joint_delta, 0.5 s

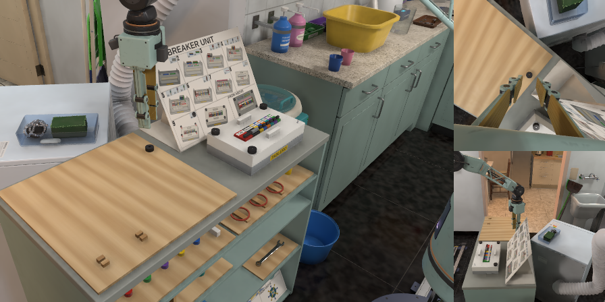R joints -26 51 73 0 56 -4, 883 412 959, -1 0 -100, 50 -87 0, 42. Torso joints 126. Base. Camera 84 1038 1511, 52 -65 -55, -75 -65 6

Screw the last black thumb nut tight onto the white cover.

R499531524498439501500 B500500500
